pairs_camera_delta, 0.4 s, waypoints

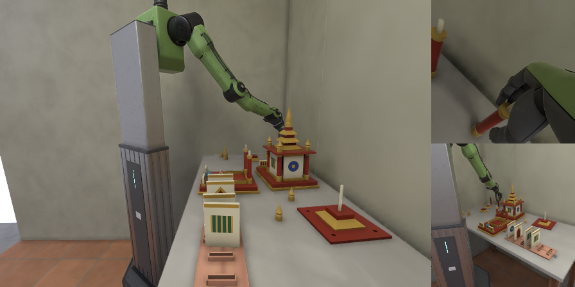R 420 16 1166, 3 98 19, 98 -7 21, 33, tips 15 22 125, 24 71 125, 7 71 125, -10 40 66. Base. Camera 354, -3 -98 -19

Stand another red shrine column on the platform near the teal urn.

position x=+1 y=+1 z=+1 rotation rx=+0.0 ry=+0.0 rz=-0.1 grip=-17 thumb thumb_x=+0 thumb_y=+12 thumb_z=+0 index index_x=+0 index_y=-10 index_z=+0 middle middle_x=+0 middle_y=-10 middle_z=+0 ring ring_x=+0 ring_y=+0 ring_z=+0 | base forward=+0 left=+0 turn_left=+0.0
